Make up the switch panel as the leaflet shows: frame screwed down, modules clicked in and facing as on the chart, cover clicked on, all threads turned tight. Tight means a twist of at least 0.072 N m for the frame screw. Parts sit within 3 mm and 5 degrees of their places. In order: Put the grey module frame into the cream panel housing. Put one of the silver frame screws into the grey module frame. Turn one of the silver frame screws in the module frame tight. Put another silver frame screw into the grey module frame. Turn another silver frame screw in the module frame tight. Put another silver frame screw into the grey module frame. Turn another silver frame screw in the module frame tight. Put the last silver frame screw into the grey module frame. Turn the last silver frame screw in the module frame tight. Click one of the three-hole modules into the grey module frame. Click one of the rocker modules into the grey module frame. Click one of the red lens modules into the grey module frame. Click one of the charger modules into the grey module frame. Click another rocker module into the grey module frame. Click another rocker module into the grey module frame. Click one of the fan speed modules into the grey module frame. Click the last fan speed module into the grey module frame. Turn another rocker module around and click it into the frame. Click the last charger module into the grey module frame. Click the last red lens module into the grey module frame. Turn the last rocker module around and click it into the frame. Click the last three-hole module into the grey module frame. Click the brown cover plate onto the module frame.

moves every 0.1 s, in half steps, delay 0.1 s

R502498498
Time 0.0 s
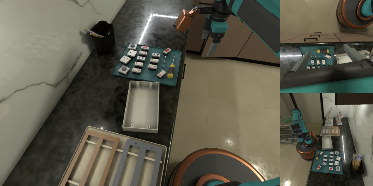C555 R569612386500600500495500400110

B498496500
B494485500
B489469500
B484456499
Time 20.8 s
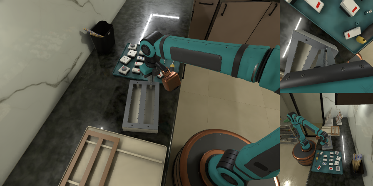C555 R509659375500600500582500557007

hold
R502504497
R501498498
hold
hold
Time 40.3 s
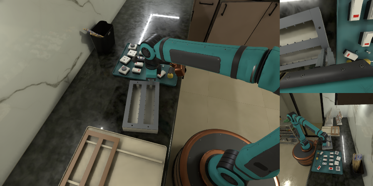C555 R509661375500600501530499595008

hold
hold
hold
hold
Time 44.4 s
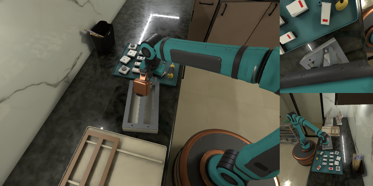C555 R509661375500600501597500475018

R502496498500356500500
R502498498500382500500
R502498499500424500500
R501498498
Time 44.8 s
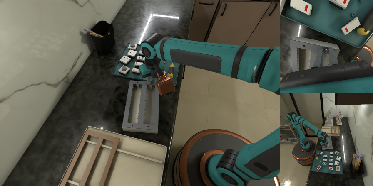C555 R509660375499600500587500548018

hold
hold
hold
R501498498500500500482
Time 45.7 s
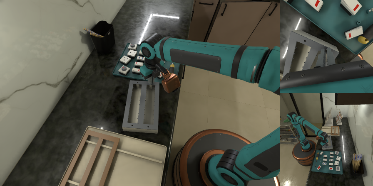C555 R509660375500600500583500556007

R501496498500590500500
R501496498500624500500
R503496499500638500500
R502496498500642500500
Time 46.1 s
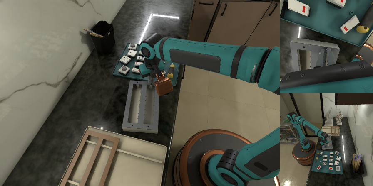C555 R509661375500600500599500511007

R502496498500644502500
R504496497502644502500
R504496498503644501500
R503496498501644502500
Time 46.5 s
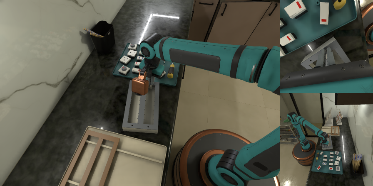C555 R509661375500600500576500435007

R503496497500644500500
R504496498500644500500
R503496497500644500500
R503496496502644500500
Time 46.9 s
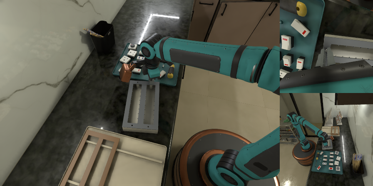C555 R509661375500600499505499400007

R504496498502644500500
R503496497502644500500
R503496496500644500500
R503496498500644500500
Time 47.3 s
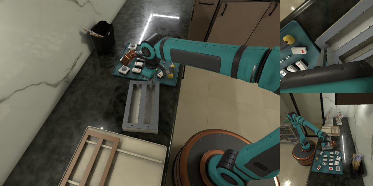C555 R509661375500600500431500428007

R503496497500644500500
R502496496500644500500
R501496496501644498500
R502496496500644498500
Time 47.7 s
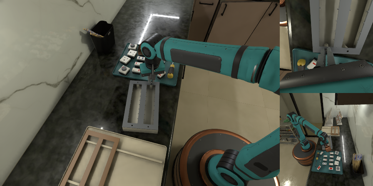C555 R509661375499600500400499501007

R502496496500644498500
R501496496498644501500
R501496497498644501500
R500496497498644501500
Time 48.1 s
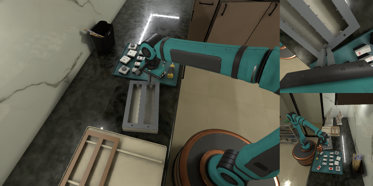C555 R509661375500600501432499573007

R500496497500644500500
R501496498498644499500
R500496498498644500500
R500496498498622502500
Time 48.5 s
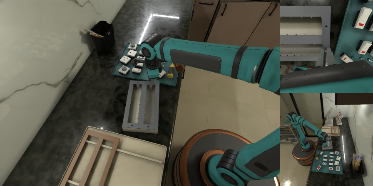C555 R509661375500600501507499600007

R500496498500580502500
hold
hold
hold
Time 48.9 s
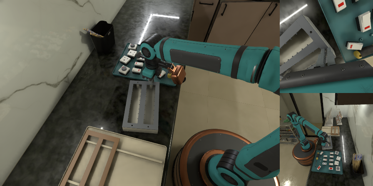C555 R509661375500600500550500587007

hold
R501496497500500500511
hold
hold
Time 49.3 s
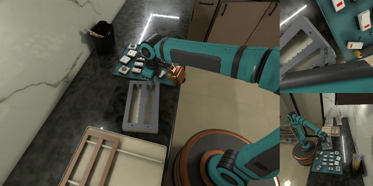C555 R509661375500600500550500586018

hold
R502496499501494502500
R502496499500458500500
R502494499500416500500
R502492499500380500500
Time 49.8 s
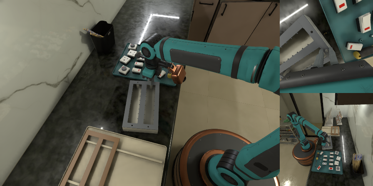C555 R509660375500600500534500594018

R501492497500364500500
R502490498500360500500
R500492498500358500500
R500492498500358500500
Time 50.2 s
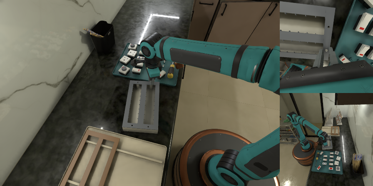C555 R509659375500600500458500591018

R501494498500358500500
R501496498502358501500
R501496499501358501500
R502498499501358502500
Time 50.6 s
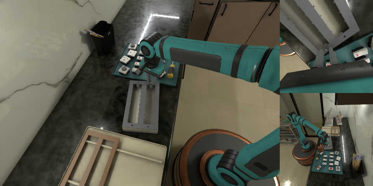C555 R509659375500600500406500533018

R504496499500358500500
R502498498500358500500
R502498498500358500500
R502498499499358502500
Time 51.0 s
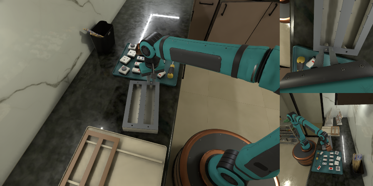C555 R509659375501600500411501455018

R503496499499358502500
R501496498499368502500
R502496499500408500500
R501498497500450500500
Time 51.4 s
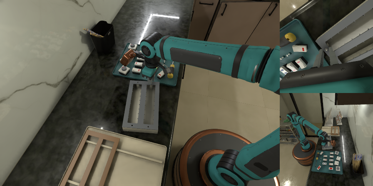C555 R509659375500600500465500406018

hold
hold
hold
R502498499500502500482
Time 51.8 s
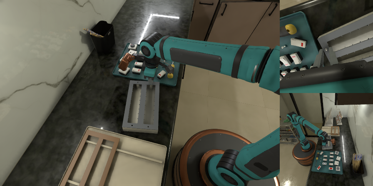C555 R509659375500600500472500404018

hold
hold
R501498498
R501504498
R501510498500520500500
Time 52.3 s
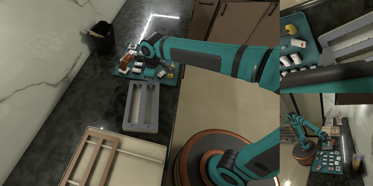C555 R509659375500600500471500404000

R501514498500550500500
R501516497500578500500
R504520498501594502500
R504526498500600500500
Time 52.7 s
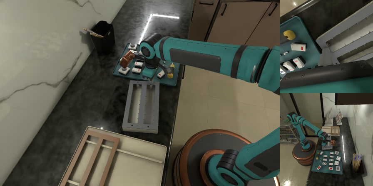C555 R509660375500600500446500416000

R503530498500602500500
R503534497499602499500
R502536497498602499500
R502536497498602499500
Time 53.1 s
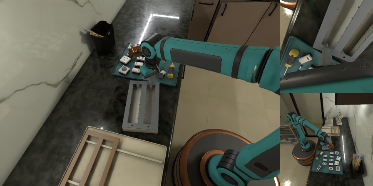C555 R509660375499600500409499458000

R501536496498602499500
R501538496498602498500
R502538496498602498500
R502538498498602498500
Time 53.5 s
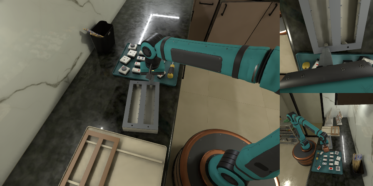C555 R509660375499600501401499514000

R502538498498602498500
R501538497497602499500
R501540497499602498500
R500540497499602498500
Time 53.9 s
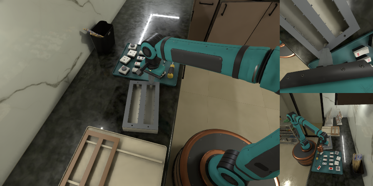C555 R509660375499600501424499565000

R500538497497602497500
R500538497497602498500
R499540497496604498500
R499540497498604499500
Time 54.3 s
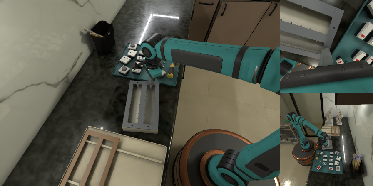C555 R509660375500600501471499596000

R498540498498602500500
R498540498498592500500
R498540498498580500500
R498538498498562500500
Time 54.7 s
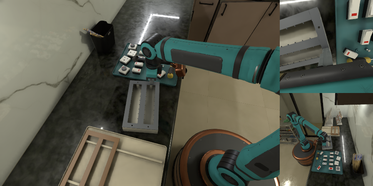C555 R509660375500600501525499597000

R497538499498546501500
R497540499497528499500
hold
hold
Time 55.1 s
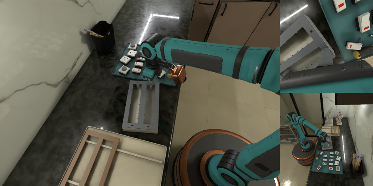C555 R509660375500600501548499587000

hold
hold
R498504501
R497504499
R497492499
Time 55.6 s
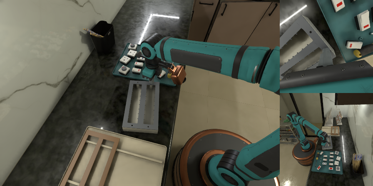C555 R509660375501600500550500587000

R499478498501500502522
R501476497
R503478498
hold
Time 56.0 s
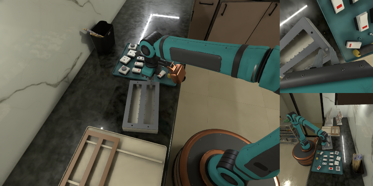C555 R509658375500600500550500587022

hold
hold
hold
R510482513
R519472529500496500500
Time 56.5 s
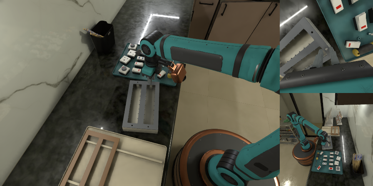C555 R509657375500600500550500587022

R528472549500472500500
R534482559500442500500
R532492557500418500500
R528496551500406500500
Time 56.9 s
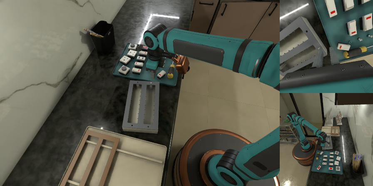C555 R514654384500600500527500596022

R524498543500400500500
R524498539500398500500
R524498538502400500500
R524496538502400500500
